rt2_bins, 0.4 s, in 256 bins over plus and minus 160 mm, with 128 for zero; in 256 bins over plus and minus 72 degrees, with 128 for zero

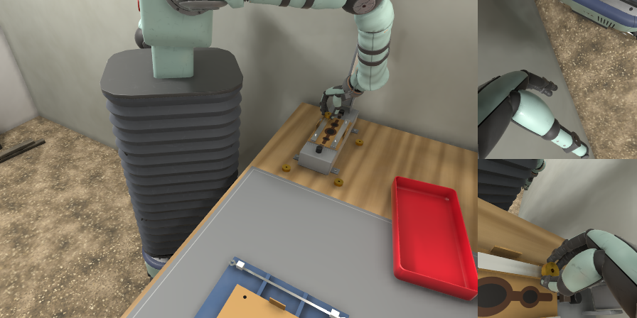R 451 -97 839, 0 1 -100, -35 94 1, 17, tips 13 23 104, 20 53 106, 5 53 105. L -102 383 500, -68 30 -67, -70 0 71, 81, tips 13 10 103, 18 -89 104, 3 -89 105. Base. Camera -2 -906 1366, 15 75 -64, 98 -17 3

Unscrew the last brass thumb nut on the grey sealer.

0 128 128 128 128 128 191 250 127 128 129 128 129 128 128 128 128 128 128 128 128 128 128 0 128 128 128 128 128 128 128 128 128 128 128 128
